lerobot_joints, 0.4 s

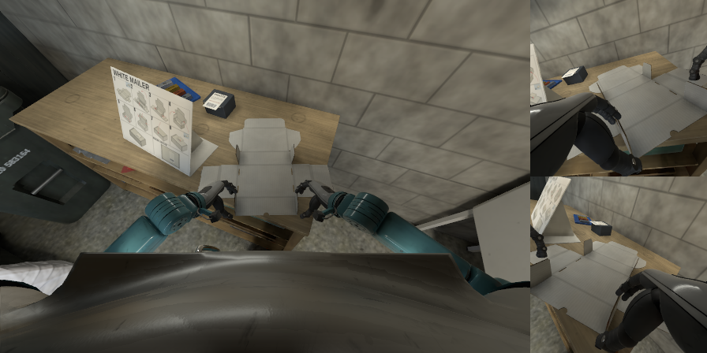R joints -1 42 -39 131 13 -60 63, 315 -118 98, -5 41 -91, 100 2 -5, 73, tips 15 3 124, 22 91 126, 4 91 126. L joints -8 32 -30 131 13 -63 52, 314 111 97, -5 -40 -91, -100 2 5, 73, tips 15 -3 125, 21 -90 125, 4 -91 126. Torso joints 449. Base. Head 0 60. Camera 96 0 640, 51 0 -86, 0 -100 0
{"right_j1.pos": -1.4, "right_j2.pos": 41.7, "right_j3.pos": -38.7, "right_j4.pos": 131.0, "right_j5.pos": 12.7, "right_j6.pos": -60.1, "right_j7.pos": 63.5, "right_grip.pos": 76, "right_thumb_x.pos": 15.1, "right_thumb_y.pos": 3.2, "right_thumb_z.pos": 124.3, "right_index_x.pos": 21.5, "right_index_y.pos": 90.7, "right_index_z.pos": 125.9, "right_middle_x.pos": 4.1, "right_middle_y.pos": 91.2, "right_middle_z.pos": 125.5, "left_j1.pos": -7.9, "left_j2.pos": 32.5, "left_j3.pos": -30.5, "left_j4.pos": 131.0, "left_j5.pos": 12.6, "left_j6.pos": -63.3, "left_j7.pos": 52.4, "left_grip.pos": 76, "left_thumb_x.pos": 15.3, "left_thumb_y.pos": -3.0, "left_thumb_z.pos": 124.7, "left_index_x.pos": 21.1, "left_index_y.pos": -90.5, "left_index_z.pos": 125.2, "left_middle_x.pos": 4.1, "left_middle_y.pos": -91.0, "left_middle_z.pos": 125.5, "t1.pos": 449.4, "forward.pos": 0.0, "left.pos": 0.0, "turn_left.pos": 0.0, "pan.pos": 0.1, "tilt.pos": 59.6}

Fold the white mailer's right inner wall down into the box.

{"right_j1.pos": 1.2, "right_j2.pos": 50.2, "right_j3.pos": -36.4, "right_j4.pos": 125.9, "right_j5.pos": 15.9, "right_j6.pos": -60.6, "right_j7.pos": 58.4, "right_grip.pos": 76, "right_thumb_x.pos": 15.2, "right_thumb_y.pos": 3.0, "right_thumb_z.pos": 124.3, "right_index_x.pos": 21.5, "right_index_y.pos": 90.6, "right_index_z.pos": 125.9, "right_middle_x.pos": 4.1, "right_middle_y.pos": 91.4, "right_middle_z.pos": 125.6, "left_j1.pos": -5.3, "left_j2.pos": 41.2, "left_j3.pos": -26.6, "left_j4.pos": 126.0, "left_j5.pos": 16.0, "left_j6.pos": -64.0, "left_j7.pos": 47.5, "left_grip.pos": 75, "left_thumb_x.pos": 15.5, "left_thumb_y.pos": -3.3, "left_thumb_z.pos": 124.6, "left_index_x.pos": 21.9, "left_index_y.pos": -90.4, "left_index_z.pos": 125.2, "left_middle_x.pos": 4.2, "left_middle_y.pos": -91.2, "left_middle_z.pos": 125.4, "t1.pos": 450.0, "forward.pos": -0.1, "left.pos": 0.1, "turn_left.pos": 0.0, "pan.pos": 0.1, "tilt.pos": 59.6}
